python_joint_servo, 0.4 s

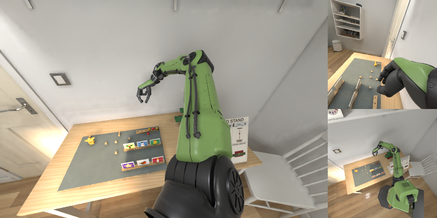R joints -39 116 60 66 112, 481 -505 325, -9 34 -93, 91 41 6, 12, tips 15 33 125, 23 60 125, 6 61 125, -10 40 66. Torso joints 727. Base. Head -60 39. Camera 93 -75 714, 39 -68 -63, -87 -50 0
arm.servo_j([-0.685, 2.019, 1.042, 1.146, 1.960])
arm.gripper.move(0.012)
arm.move_thumb(0.015, 0.033, 0.125)
arm.move_index(0.023, 0.060, 0.125)
arm.move_middle(0.006, 0.061, 0.125)
arm.move_ring(-0.010, 0.040, 0.066)
torso.move(0.727)
base.move(0.000, 0.000, 0.000)
head.move(-1.053, 0.677)

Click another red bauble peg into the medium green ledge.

arm.servo_j([-0.685, 2.020, 1.044, 1.145, 1.961])
arm.move_thumb(0.015, 0.034, 0.124)
arm.move_index(0.024, 0.060, 0.126)
arm.move_middle(0.006, 0.060, 0.126)
torso.move(0.680)
head.move(-1.051, 0.677)
